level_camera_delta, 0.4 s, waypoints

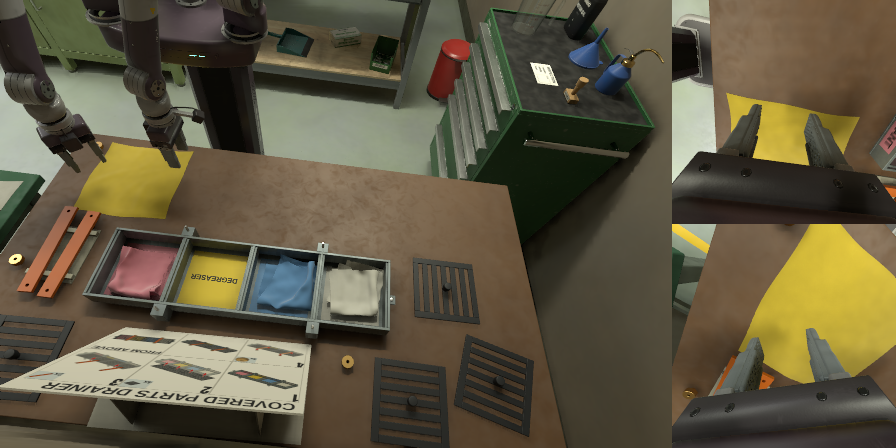R -598 723 613, 0 100 0, 79 0 62, 54. L -374 717 647, 0 100 0, -8 0 -100, 55. Base. Camera 812, 7 85 53, 100 -8 0

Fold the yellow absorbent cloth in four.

R497510512500466500503 L478512495500500500500 B500500500
